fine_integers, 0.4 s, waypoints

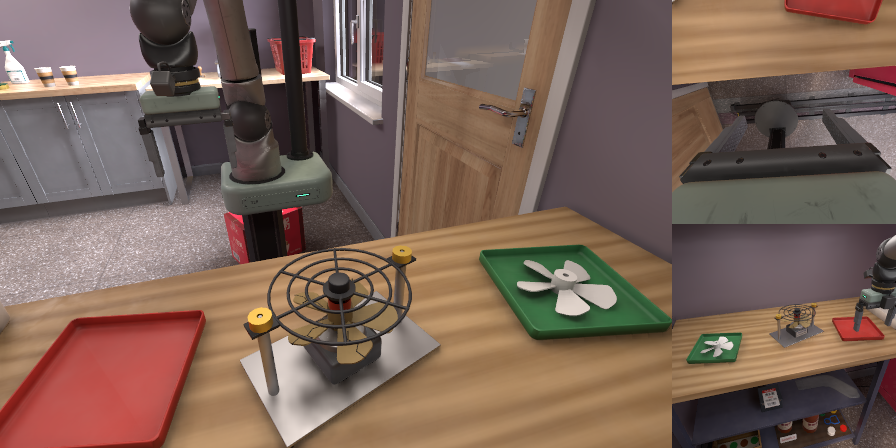R 451 -111 1043, 0 0 -100, 0 -100 0, 110. Base. Camera 1082 -31 1258, -84 22 -50, 27 96 -3
45079,-11078,104350,31402,-1,0,11000,0,0,0

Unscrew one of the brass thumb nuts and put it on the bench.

45084,-11148,104338,31416,-6,3,11000,-6,3266,2
